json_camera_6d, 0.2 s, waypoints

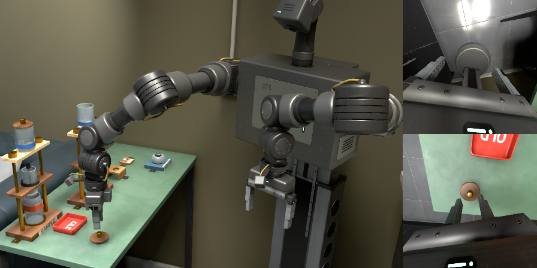R -324 275 1394, -4 93 37, -4 -37 93, 36. L 175 210 1162, -3 93 37, -74 -27 62, 110. Base. Camera 853, 3 -93 -37
{"right": {"position": [-0.324, 0.275, 1.394], "rotation": [-0.999, -0.019, -0.049, -0.038, -0.372, 0.927], "gripper": 0.036}, "left": {"position": [0.175, 0.210, 1.162], "rotation": [-0.677, 0.251, -0.692, -0.735, -0.275, 0.620], "gripper": 0.110}, "base": [0.000, 0.000, 0.000]}

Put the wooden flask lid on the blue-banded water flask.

{"right": {"position": [-0.325, 0.280, 1.396], "rotation": [-0.999, -0.022, -0.050, -0.038, -0.370, 0.928], "gripper": 0.036}, "left": {"position": [0.175, 0.210, 1.162], "rotation": [-0.677, 0.251, -0.692, -0.735, -0.275, 0.620], "gripper": 0.110}, "base": [0.000, 0.000, 0.000]}
